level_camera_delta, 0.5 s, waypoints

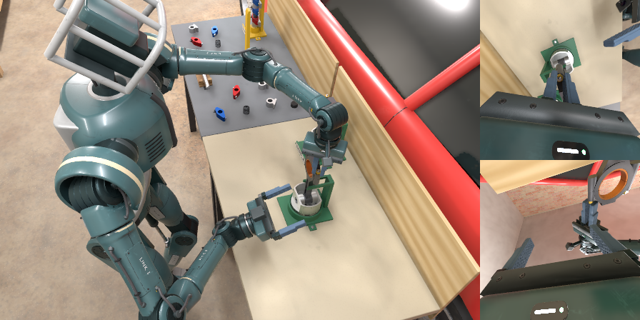R 151 934 634, 90 -37 22, -25 -2 97, 110. L 230 914 741, -1 100 -1, -94 -1 35, 12. Base. Camera 1170, 0 76 65, 100 0 0

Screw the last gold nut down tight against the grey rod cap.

R500500500500500500500 L503500500501399501515 B500500500
